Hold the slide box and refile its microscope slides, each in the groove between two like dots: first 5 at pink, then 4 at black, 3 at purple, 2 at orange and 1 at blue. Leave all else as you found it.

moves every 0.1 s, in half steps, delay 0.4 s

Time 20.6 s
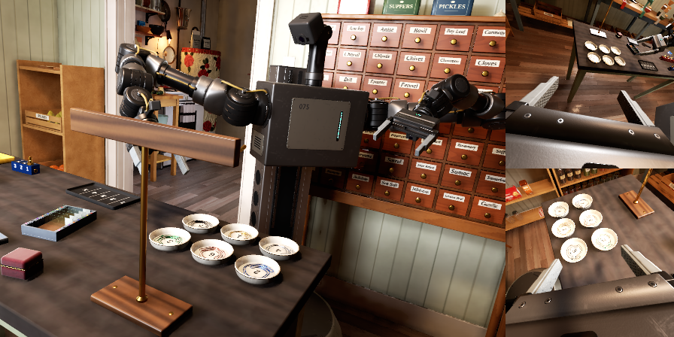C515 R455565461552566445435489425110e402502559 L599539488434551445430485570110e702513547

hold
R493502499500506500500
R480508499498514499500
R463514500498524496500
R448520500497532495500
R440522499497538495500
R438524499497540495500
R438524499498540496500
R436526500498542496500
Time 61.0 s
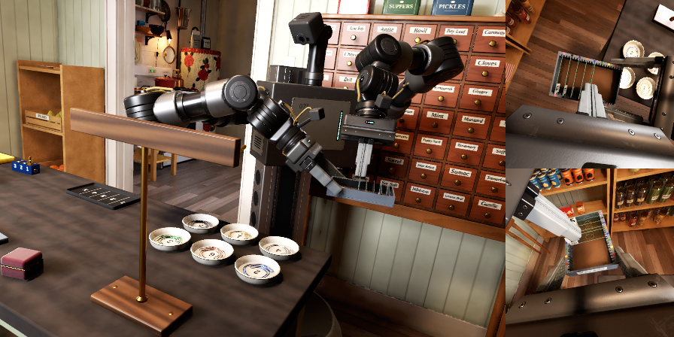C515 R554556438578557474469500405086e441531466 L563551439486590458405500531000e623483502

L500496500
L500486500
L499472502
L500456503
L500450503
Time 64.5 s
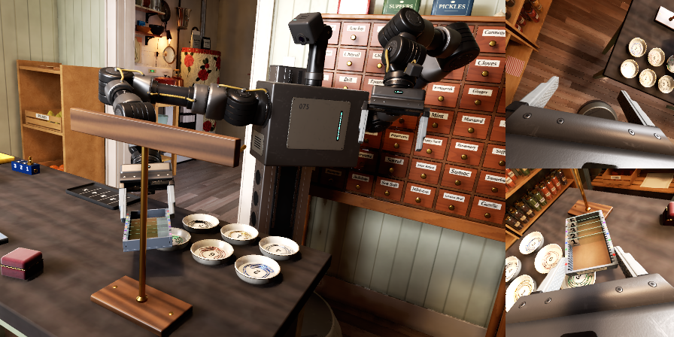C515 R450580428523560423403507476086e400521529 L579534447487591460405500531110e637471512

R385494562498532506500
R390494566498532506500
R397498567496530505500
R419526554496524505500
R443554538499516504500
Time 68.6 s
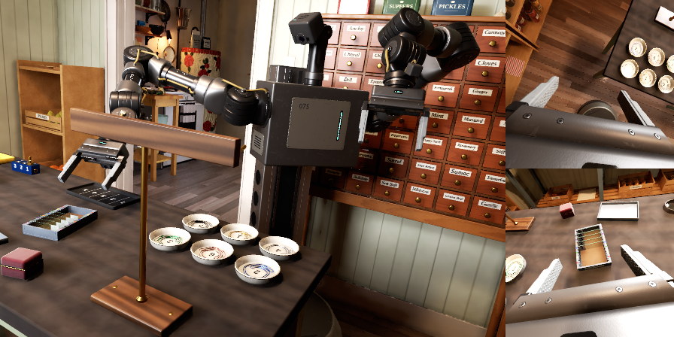C515 R404576461482557420403500522110e404504570 L579534447487591460405500531110e637471512

done
